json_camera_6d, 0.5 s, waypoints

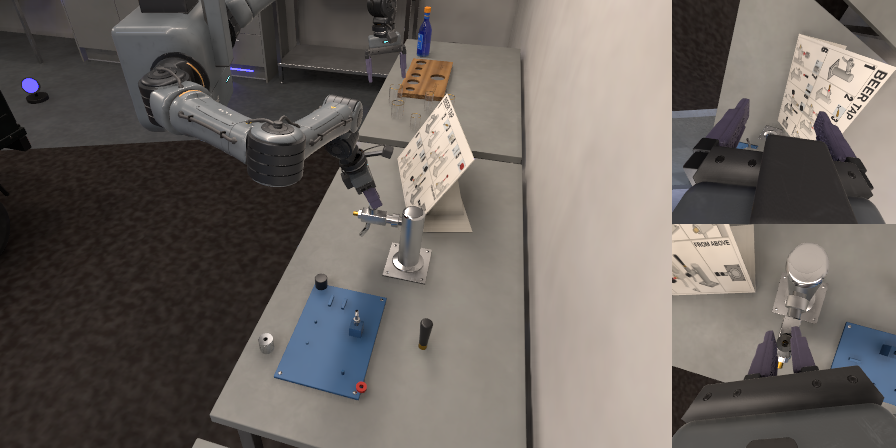R 102 -64 1229, 43 65 63, 15 64 -76, 23. L 161 -470 1470, 13 83 55, 99 -11 -6, 94. Base. Camera 942, -1 -76 -64
{"right": {"position": [0.102, -0.064, 1.229], "rotation": [0.892, -0.417, -0.176, 0.149, 0.638, -0.756], "gripper": 0.023}, "left": {"position": [0.161, -0.470, 1.470], "rotation": [-0.007, -0.552, 0.834, 0.992, -0.108, -0.064], "gripper": 0.094}, "base": [0.000, 0.000, 0.000]}

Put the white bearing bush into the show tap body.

{"right": {"position": [0.102, -0.057, 1.235], "rotation": [0.894, -0.414, -0.173, 0.149, 0.638, -0.756], "gripper": 0.000}, "left": {"position": [0.161, -0.470, 1.470], "rotation": [-0.006, -0.551, 0.835, 0.992, -0.108, -0.064], "gripper": 0.094}, "base": [0.000, -0.001, 0.000]}
